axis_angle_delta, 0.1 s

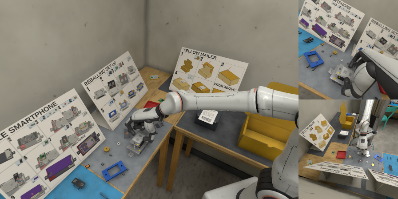R 449 419 55, -11 15 -98, 73 68 2, 25, tips 23 35 155, 23 99 157, 9 63 89, -14 61 79, -31 59 72. Camera -94 544 752, 74 -23 -63, -28 -96 2

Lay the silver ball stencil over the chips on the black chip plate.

position: 0.0 0.0 0.0; rotation: -0.22 0.25 -0.94 0.2; gripper: 1.0; thumb: 0.1 0.7 -0.2; index: 0.1 -0.7 -0.3; middle: 0.0 0.0 0.0; ring: -0.1 0.0 0.0; little: 0.1 0.0 0.0
